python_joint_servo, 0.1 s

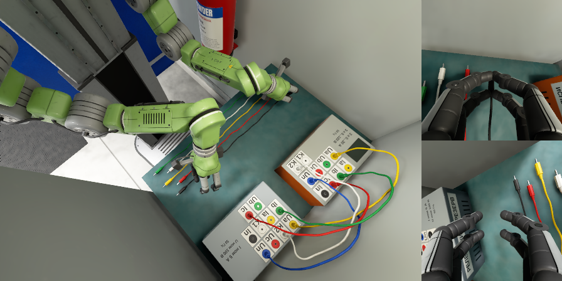R joints -34 -29 81 54 19 -132 -81, 460 -88 114, 26 -40 -88, -85 33 -40, 28, tips 18 -22 146, 18 22 147, -18 22 147, -18 -21 146. L joints 1 -27 44 90 -8 -100 -158, 471 362 82, 32 63 -70, 95 -18 27, 0, tips 18 5 144, 18 -4 143, -18 -8 145, -18 7 145. Torso joints 742. Base. Camera 542 -99 746, -24 19 -95, 76 65 -6
right.servo_j([-0.592, -0.498, 1.409, 0.938, 0.325, -2.303, -1.418])
right.gripper.move(0.028)
right.move_thumb(0.018, -0.022, 0.146)
right.move_index(0.018, 0.022, 0.147)
right.move_middle(-0.018, 0.022, 0.147)
right.move_ring(-0.018, -0.021, 0.146)
left.servo_j([0.017, -0.479, 0.770, 1.564, -0.148, -1.740, -2.760])
left.gripper.move(0.000)
left.move_thumb(0.018, 0.005, 0.144)
left.move_index(0.018, -0.004, 0.143)
left.move_middle(-0.018, -0.008, 0.145)
left.move_ring(-0.018, 0.007, 0.145)
torso.move(0.742)
base.move(0.000, 0.000, 0.000)

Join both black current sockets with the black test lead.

right.servo_j([-0.625, -0.484, 1.392, 0.913, 0.293, -2.335, -1.455])
right.move_index(0.018, 0.021, 0.147)
right.move_middle(-0.018, 0.021, 0.147)
left.servo_j([0.096, -0.462, 0.824, 1.566, 0.012, -1.790, -2.754])
left.move_thumb(0.018, -0.026, 0.121)
left.move_index(0.018, 0.036, 0.109)
left.move_middle(-0.018, 0.037, 0.107)
left.move_ring(-0.018, -0.038, 0.106)
